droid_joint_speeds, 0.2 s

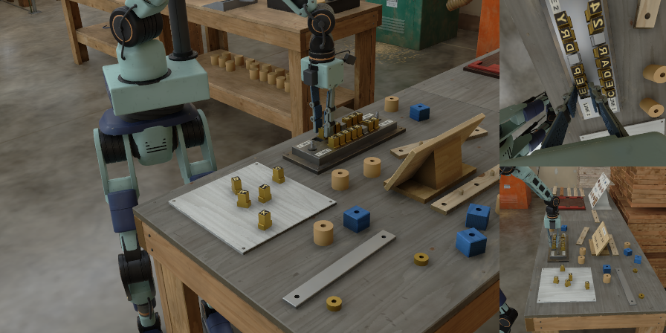R joints -37 40 20 100 -19 43 -44, 342 403 57, 0 1 -100, 93 36 0, 27. Torso joints 400. Base. Camera 1637 -174 704, -85 24 -47, 31 95 -7

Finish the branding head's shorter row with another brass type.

[0.01, -0.04, 0.02, 0.00, 0.01, 0.04, -0.01, 0.75, 0.000, 0.000, 0.000, 0.00]
